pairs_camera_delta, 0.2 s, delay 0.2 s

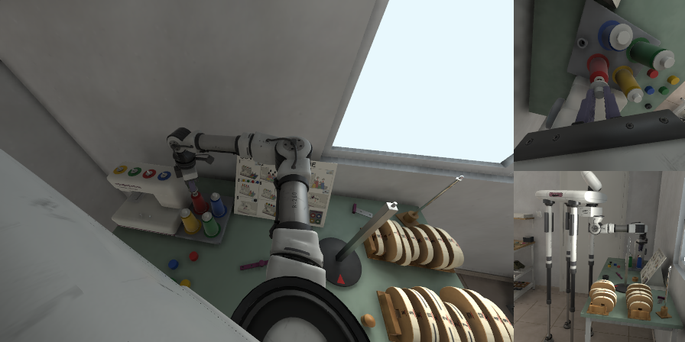R -267 64 705, -9 73 67, 46 63 -62, 17. Base. Head 29 46. Camera 1483, 0 -70 -72

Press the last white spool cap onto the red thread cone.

position x=+1 y=+8 z=+9 rotation rx=+0.5 ry=+0.0 rz=+0.0 grip=-16 | base forward=+0 left=+0 turn_left=+0.0
